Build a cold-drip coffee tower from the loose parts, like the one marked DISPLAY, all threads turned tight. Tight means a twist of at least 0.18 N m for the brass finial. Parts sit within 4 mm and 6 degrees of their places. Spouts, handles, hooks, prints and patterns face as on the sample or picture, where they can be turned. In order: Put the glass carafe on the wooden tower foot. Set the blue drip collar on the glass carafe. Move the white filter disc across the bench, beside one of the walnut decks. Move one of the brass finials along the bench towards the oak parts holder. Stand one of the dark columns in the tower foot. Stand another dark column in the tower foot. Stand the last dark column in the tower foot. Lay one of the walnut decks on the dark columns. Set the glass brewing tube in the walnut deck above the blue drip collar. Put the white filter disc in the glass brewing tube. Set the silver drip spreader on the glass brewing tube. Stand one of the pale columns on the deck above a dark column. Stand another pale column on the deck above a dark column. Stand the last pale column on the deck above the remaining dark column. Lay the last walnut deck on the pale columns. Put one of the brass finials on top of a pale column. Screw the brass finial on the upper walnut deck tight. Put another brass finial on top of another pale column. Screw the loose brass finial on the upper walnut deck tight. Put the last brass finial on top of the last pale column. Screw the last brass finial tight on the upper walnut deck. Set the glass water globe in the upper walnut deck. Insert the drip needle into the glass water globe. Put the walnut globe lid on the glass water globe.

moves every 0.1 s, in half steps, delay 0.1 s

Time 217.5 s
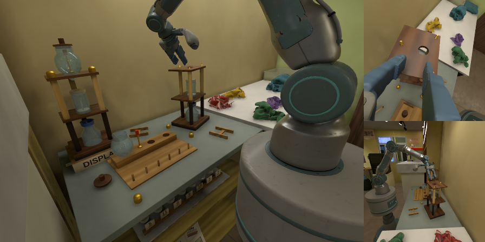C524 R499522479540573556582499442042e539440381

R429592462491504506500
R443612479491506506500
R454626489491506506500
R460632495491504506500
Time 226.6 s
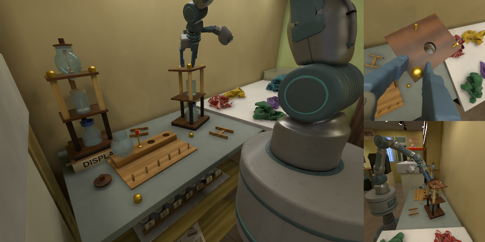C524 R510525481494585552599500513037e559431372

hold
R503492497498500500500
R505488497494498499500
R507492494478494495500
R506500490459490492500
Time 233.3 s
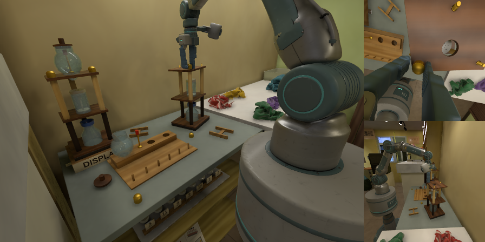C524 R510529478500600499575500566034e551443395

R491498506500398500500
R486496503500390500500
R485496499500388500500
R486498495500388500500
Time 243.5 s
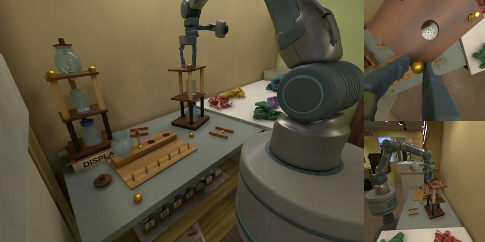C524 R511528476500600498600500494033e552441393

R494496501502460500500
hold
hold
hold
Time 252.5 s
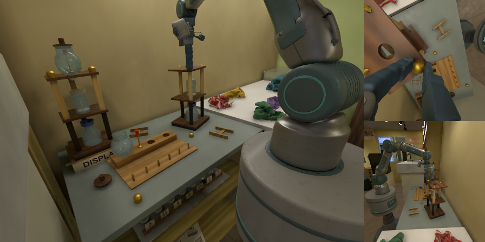C524 R507529473502600499492499400026e550441392

R491498504502614500500
R491498506502612500500
R494498508502612501500
R496498509502612501500
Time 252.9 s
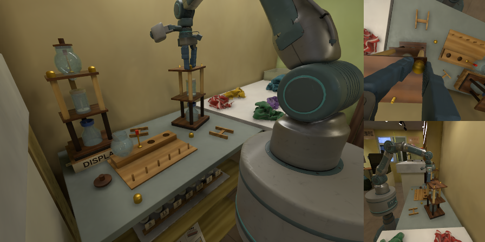C524 R505529474502600498420500440026e549443394

R498498509502612500500
R500498510502612500500
R504498509501612498500
R506498509501612498500
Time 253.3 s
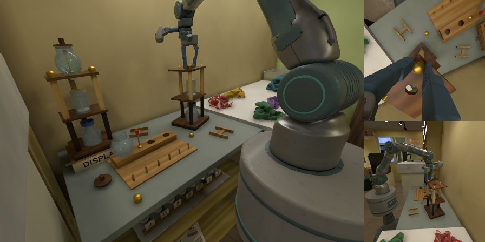C524 R504529476501600497402501519026e548444396

R508498506501612498500
R510498506501612498500
R511498503501612498500
R513498501501612496500
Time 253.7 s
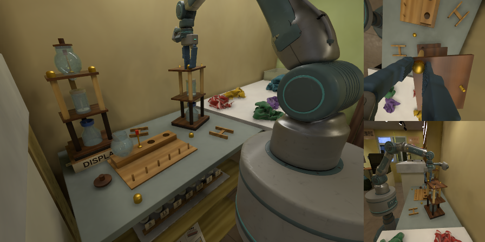C524 R505529479500600498448501586026e549444397

R512498497499612496500
R513498495500612498500
R513496493500612498500
R510496491500608498500
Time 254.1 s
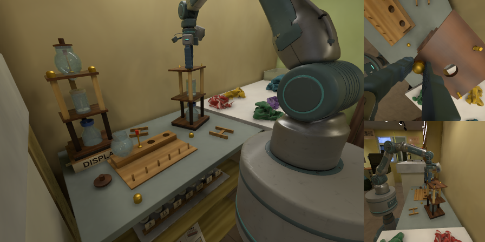C524 R508529479500600499519501598026e550444396

R508496490500592498500
R506496490498572499510
R502496493498542499508
hold
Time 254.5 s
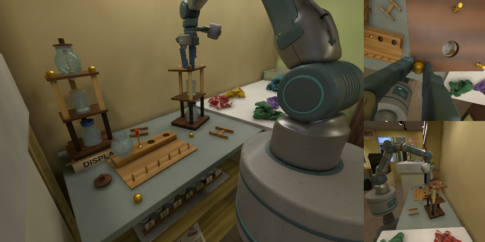C524 R510529478500600499580500561033e551443395

R499498496500500500500
R499498496500494500500
R500498502500470500500
R498498507500442500500
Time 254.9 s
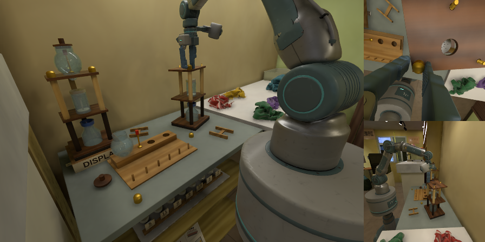C524 R510529478501600499579500561034e551443395

R494498508499414502500
R491498506499396502500
R488496503500390502500
R485498499502388500500
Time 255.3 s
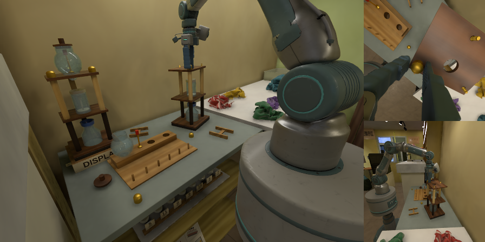C524 R508529480500600498525502597034e550444397

R484498496502388501500
R486498493500388502500
R489496490499388502500
R491496488499388502500
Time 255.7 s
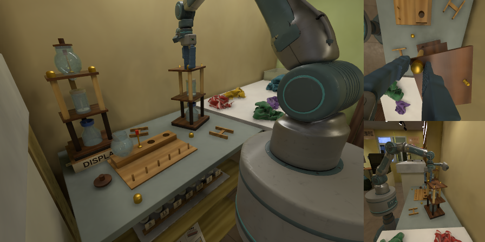C524 R505529479501600498445502583034e548445397

R492498485500388502500
R496498483500388502500
R500496482500388502500
R502498483498388500500
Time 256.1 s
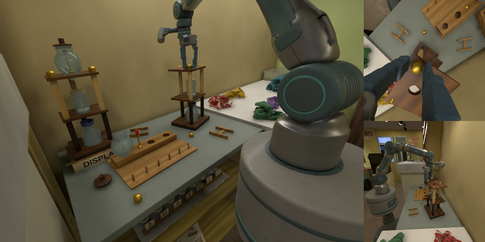C524 R503529476501600499401502515034e548444396

R504496484498388500500
R507498486498388500500
R511498485499388502500
R513498486498388500500
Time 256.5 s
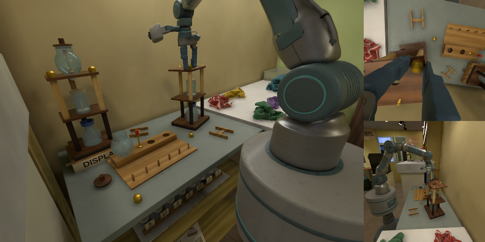C524 R504529473502600499423501436034e549443393

R516496490500390500500
R517496494500390500500
R518496498498388500500
R518498500498388500500
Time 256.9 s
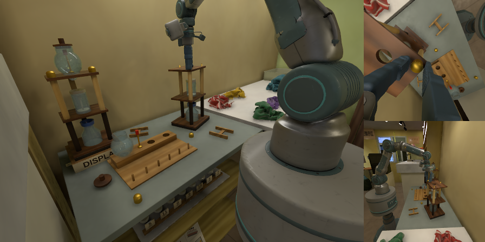C524 R506529472501600500484500401034e551441391

R517498504500388500500
R516498506500388500500
R512496507500388500500
R511498510500388500500
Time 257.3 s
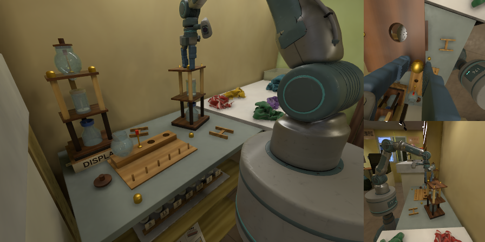C524 R510529473500600499571499429034e552440391

R507498513502388500500
R505498513502392500500
R500498510502406500500
R495498505502428500488
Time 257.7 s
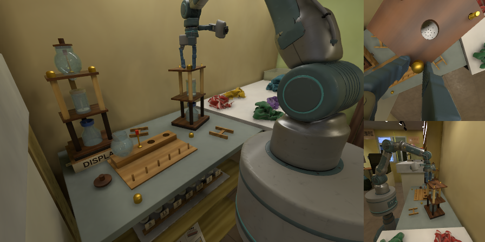C524 R511529476500600499600500493034e552441393

R494496501502460500500
R498496499500486500500
hold
hold
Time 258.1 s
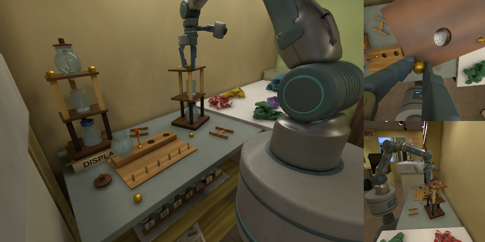C524 R510529477500600499596500529025e551442394

hold
R501496494500530500500
R500496492500560500500
R499496488500588500500
R497496486500604500500
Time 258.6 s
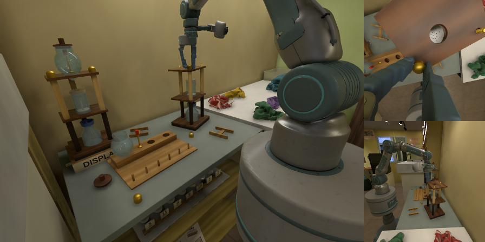C524 R510529476500600499600500508025e552442394

R495496487500612500500
R493496487500614500500
R491496490498614500500
R490496492498614500500
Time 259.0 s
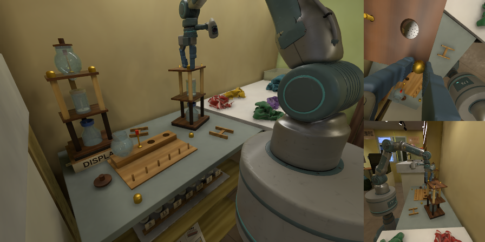C524 R510529474501600500576499435025e552441392

R488496495498614500500
R489496497500614502500
R487496499500614502500
R488496501500612502500
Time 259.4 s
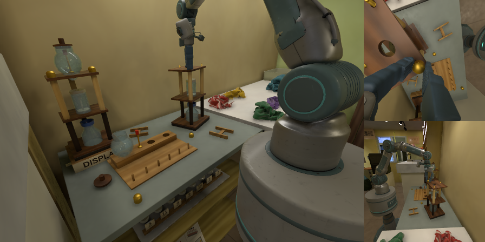C524 R507529473502600498502498400025e550441392

R491496504502612501500
R491496506502612501500
R494496508502612500500
R496496507502612500500
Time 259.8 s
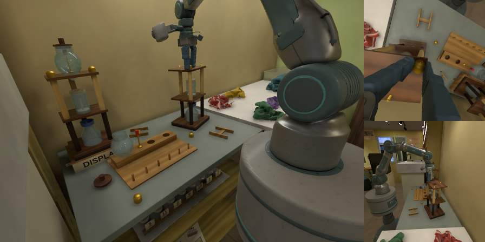C524 R505529473501600498434499425025e549442393

R498496509502612500500
R500496508502612500500
R502496510502612500500
R506496507501612498500
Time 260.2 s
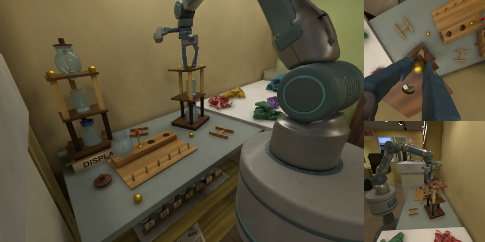C524 R504529476501600497400501499025e549444395

R508496506501612498500
R501498498500482500500
R501498494
R499498494500460500500
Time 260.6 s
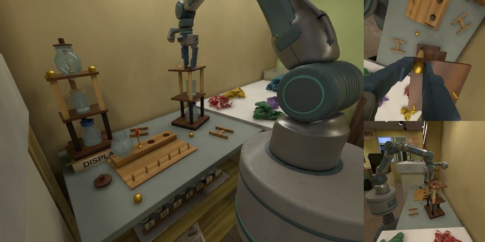C524 R504529478500600498417501556026e549444396

R501498496
hold
R501498496500500500490
hold
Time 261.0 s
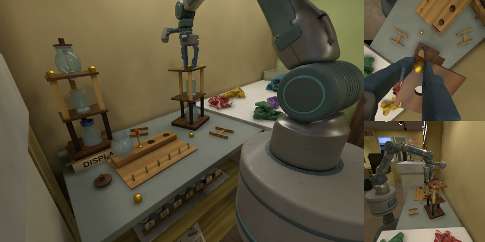C524 R504529477500600498409501541025e549444396

hold
hold
hold
R501498498500502498500
R501498498500504498500
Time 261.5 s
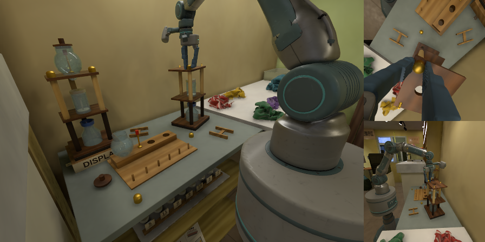C524 R504529477500600498409500541024e549444396

R501498498498506499500
R501498498498508500500
hold
hold
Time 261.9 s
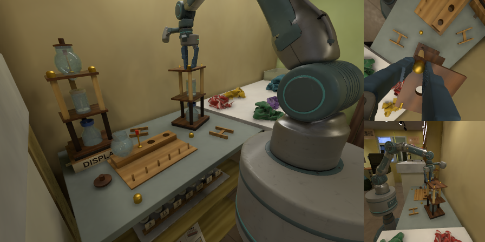C524 R504529477500600498410501543024e549444396

R501498498500502500511
hold
hold
hold
R501496498
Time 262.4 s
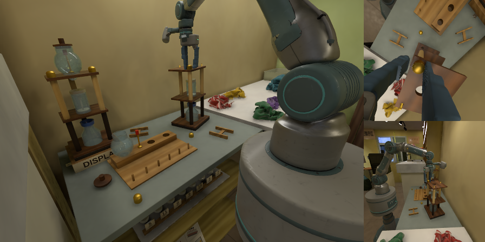C524 R504529477500600498410501544035e549444396

hold
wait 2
R500486498
R498474499
R500460498502494500500
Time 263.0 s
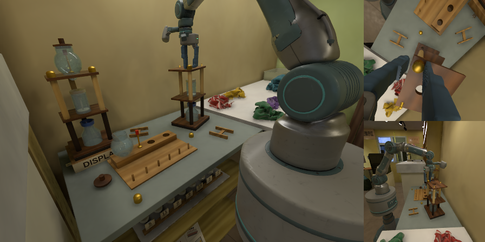C524 R504527477500600497411501545035e549444396

R499454494502484500500
R494466477501460498500
R486486458501436496500
R478504435499420494500
